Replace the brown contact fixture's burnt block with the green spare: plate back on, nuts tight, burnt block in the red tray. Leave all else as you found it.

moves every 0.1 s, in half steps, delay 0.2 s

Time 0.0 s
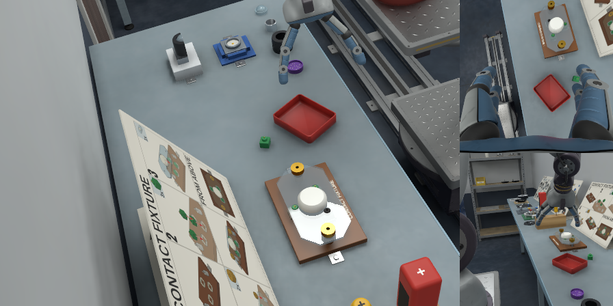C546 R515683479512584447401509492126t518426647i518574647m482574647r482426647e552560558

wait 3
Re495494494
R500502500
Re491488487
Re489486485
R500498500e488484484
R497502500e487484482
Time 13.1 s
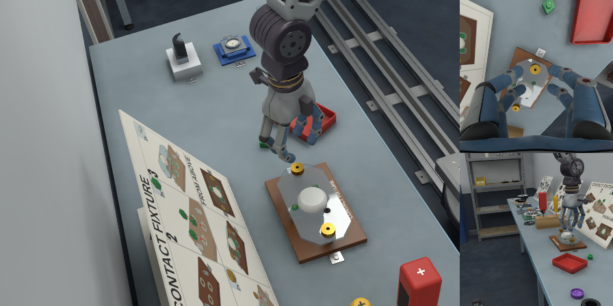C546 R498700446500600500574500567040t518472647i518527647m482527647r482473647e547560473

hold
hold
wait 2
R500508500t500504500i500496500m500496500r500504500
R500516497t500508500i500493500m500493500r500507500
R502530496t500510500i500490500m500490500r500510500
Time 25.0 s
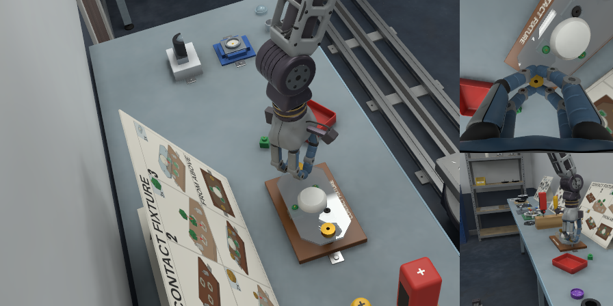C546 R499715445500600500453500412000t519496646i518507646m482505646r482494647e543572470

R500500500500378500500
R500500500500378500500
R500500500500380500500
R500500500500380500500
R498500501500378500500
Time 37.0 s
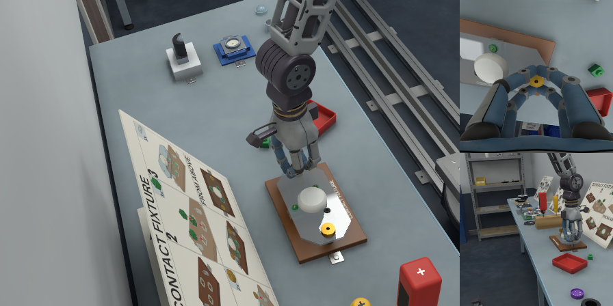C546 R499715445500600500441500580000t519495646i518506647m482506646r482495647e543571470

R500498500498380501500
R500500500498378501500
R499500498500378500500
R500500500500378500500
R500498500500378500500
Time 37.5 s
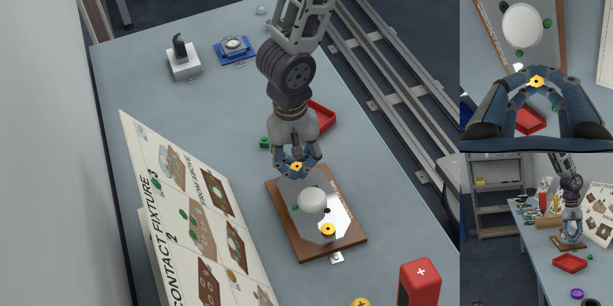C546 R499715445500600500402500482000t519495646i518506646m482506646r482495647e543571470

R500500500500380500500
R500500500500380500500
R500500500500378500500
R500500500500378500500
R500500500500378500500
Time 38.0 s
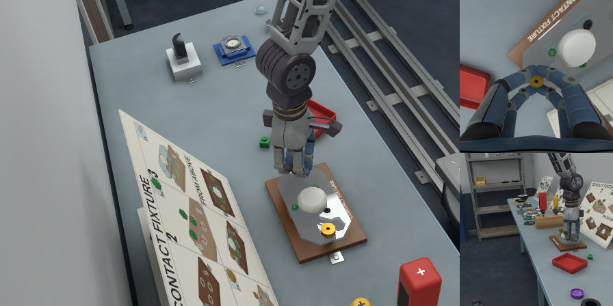C546 R499715445500600500473500404000t519495646i518506646m482506646r482495647e543571470

R500498500500378500500
R500500500500378500500
R500500500500380500500
R500500500500380500500
R500500500500378500500
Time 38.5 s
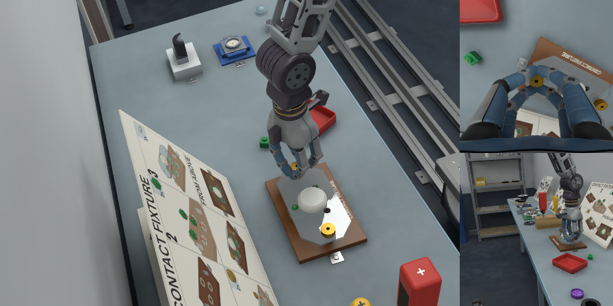C546 R499715445500600500576500435000t519495646i518506646m482506646r482495647e543571470

R498500501500386500500t499509496m500487494r500514493
R498500501500426500500t499504497i500491495m500492495r500509495
R500500500500470500500t499496499i500501498m500501498r500498498
Rt500491501i500508500m500508500r500491500
Rt500491501i500508501r500490500
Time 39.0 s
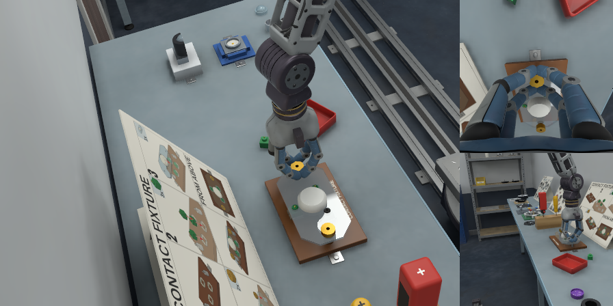C546 R499715445500600500597500526000t519495646i518506646m482507646r482495647e543571470

Ri500508501m500507501r500491501
Ri500503500r500496500
R500500500500508500500i500501500m500501500
R500500500500550500500
R500500500500596500500
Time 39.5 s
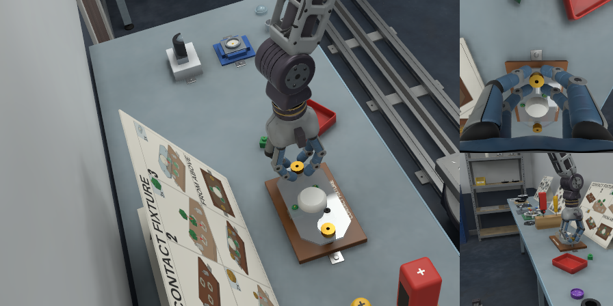C546 R499715445500600500596500529014t518485647i518515646m482515646r482485646e543571470

R500500500500616500500
R500500500500620500500
R500500500502622499500
R500500500502622499500
R500500500500622500500
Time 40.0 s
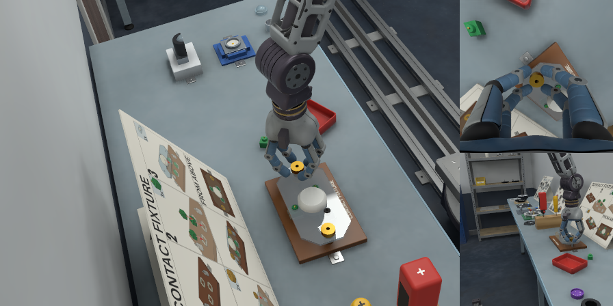C546 R499715445500600500581500442014t518485647i518515646m482515646r482485646e543571470

R500500500500622500500
R500500500500620500500
R500500500500620500500
R500500500500622500500
R500500500500622500500
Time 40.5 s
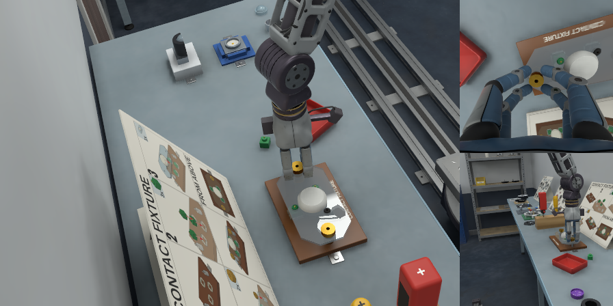C546 R499715445500600500483500401014t518485647i518515646m482515646r482485646e543571470

R500500500500622500500
R500498500500622500500
R500500500500620500500
R500500500500620500500t500502500i500499500m500499500r500501500
R500500500500622500500t500505500i500496500m500495500r500504500
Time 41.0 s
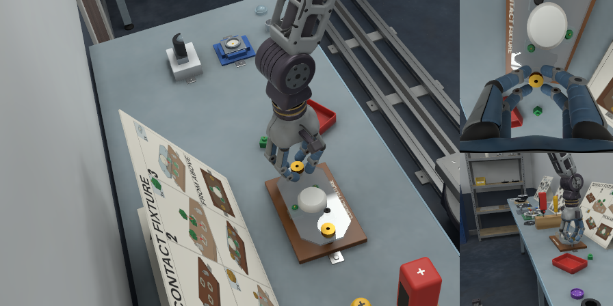C546 R499715445500600500407500463014t518485647i518515646m482515646r482485646e543571470

R500500500500622500500t500505500
R500500500500620500500t500505500i500495500m500495500r500504500
R500500500500612500500t500505500i500495500m500495500r500504500
R500500500500572500500t500505500i500495500m500495500r500504500
R500500500500528500500t500504500i500495500m500495500r500504500
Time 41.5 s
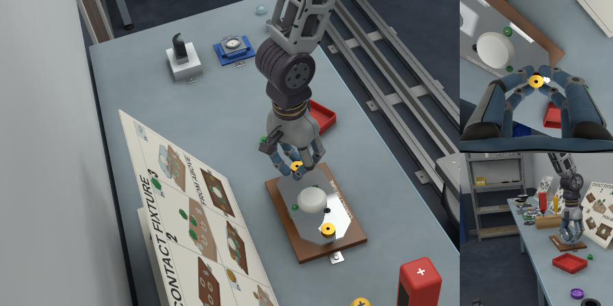C546 R499715445500600500426500567005t518490647i518511646m482511647r482488646e543571470

Rt500501499i500498499m500498499r500501499
Rt500504498i500494497m500494497r500506498
R500500500500490500500t500506496i500491495m500491495r500508496
R500500500500450500500t500507497i500490496m500490496r500509496
R500500500500406500500t500507497m500491496
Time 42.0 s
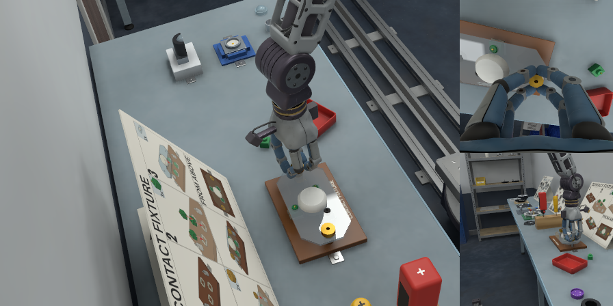C546 R499715445500600500451500587000t519494647i518507646m482507646r482492646e543571470

R499500498500384500500i500490496m500491496r500509496
R499500498500378500500t500508497i500489495m500490496r500510496
R500500500500378500500t500508496i500487494m500489495r500511495
R500498500500378500500t500509496r500510496
R500498500500378500500
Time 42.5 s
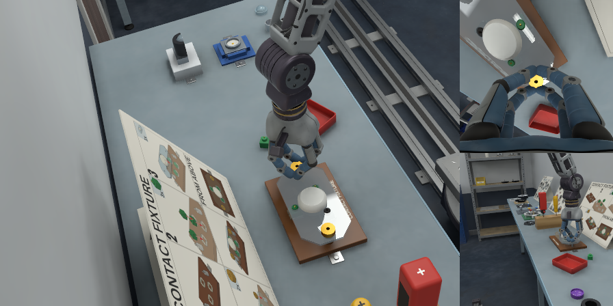C546 R499715445500600500403500525000t519495646i518507646m482503645r482495645e543571470

R500500500500378500500
R500500500500378500500
R500498500500380500500
R500498500499380498500m500490495r500511495
R500500500500378500500
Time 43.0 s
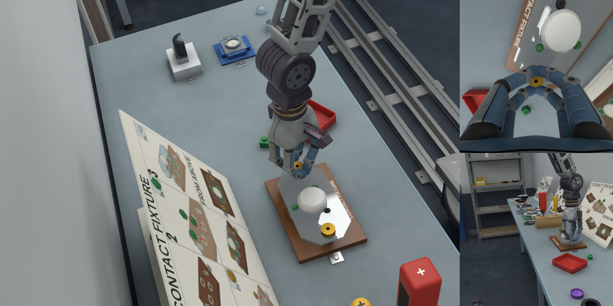C546 R499715445500600500436500424000t519497646i518505646m482503645r482494646e543571470

R500500500500378500500
R500498500500378500500
R498500501500378500500i500489495
R500500500500378500500
R500500500500380500500
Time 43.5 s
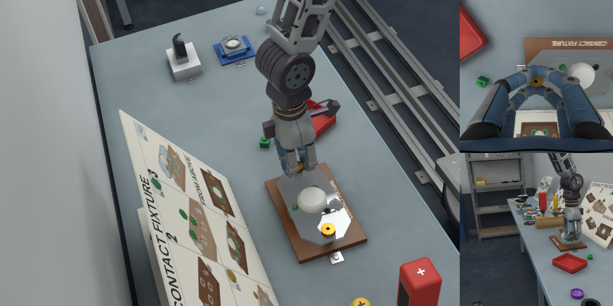C546 R499715445500600500541500409000t519497645i518504645m482502645r482495645e543571470

R500500500500380500500
R498500501500378500500
R500498500500386500500
R500492500500428500500
R500486500
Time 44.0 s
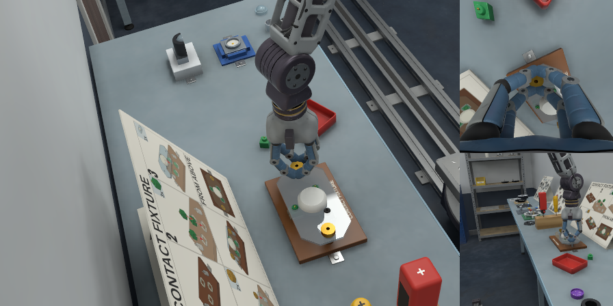C546 R499715445500600500600500497000t519497645i518505646m482503645r482496645e543571470

R500484500500496500500t499506497i500491495m500492496r500508496
R500486500t499505498i500493497m500494498r500506497
R500490500
hold
Rm500494497r500507497
